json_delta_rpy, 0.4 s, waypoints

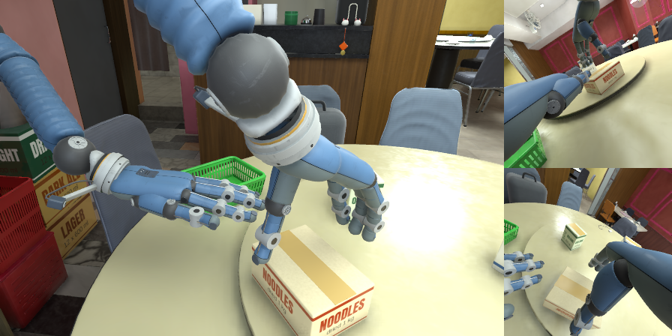R 666 -499 179, 1 5 -100, 94 -34 -1, 154, tips 26 -17 196, 37 167 198, 7 168 200, -22 168 194. L 615 -252 53, 19 -37 -91, -59 70 -40, 43, tips 92 -165 119, 46 -224 160, 8 -245 162, -31 -231 155. Camera 275 -702 515, 69 58 -44, 64 -77 0

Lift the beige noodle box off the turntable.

{"right": {"position": {"x": 4.0, "y": 4.9, "z": -18.5}, "rotation": {"roll": -0.1, "pitch": -0.4, "yaw": -1.2}, "thumb": {"thumb_x": -0.1, "thumb_y": 0.1, "thumb_z": 0.0}, "index": {"index_x": 0.0, "index_y": -0.1, "index_z": 0.0}, "middle": {"middle_x": 0.0, "middle_y": -0.1, "middle_z": 0.0}, "ring": {"ring_x": 0.0, "ring_y": -0.1, "ring_z": 0.0}}, "left": {"position": {"x": -1.8, "y": -2.0, "z": -29.8}, "rotation": {"roll": -2.2, "pitch": -0.7, "yaw": -2.8}, "thumb": {"thumb_x": -0.8, "thumb_y": -0.4, "thumb_z": 0.0}, "index": {"index_x": 0.5, "index_y": -4.6, "index_z": -6.4}, "middle": {"middle_x": 0.0, "middle_y": 0.1, "middle_z": 0.2}, "ring": {"ring_x": 0.2, "ring_y": 0.2, "ring_z": -0.1}}}
